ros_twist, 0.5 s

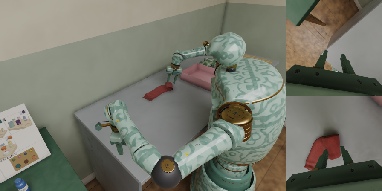R 442 -469 60, 19 5 -98, -93 -30 -20, 40. L 536 305 140, -1 0 -100, 7 -100 0, 42. Base. Camera 258 806 789, 26 -79 -56, -96 -28 -5

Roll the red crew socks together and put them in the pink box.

right_twist: {linear: {x: -0.067, y: -0.074, z: -0.001}, angular: {x: 0.01, y: -0.01, z: -0.11}}
right_gripper: {position: 0.040}
left_twist: {linear: {x: 0.000, y: 0.000, z: 0.000}, angular: {x: 0.00, y: 0.00, z: 0.00}}
left_gripper: {position: 0.042}
cmd_vel: {linear: {x: 0.014, y: 0.030}, angular: {z: 0.123}}
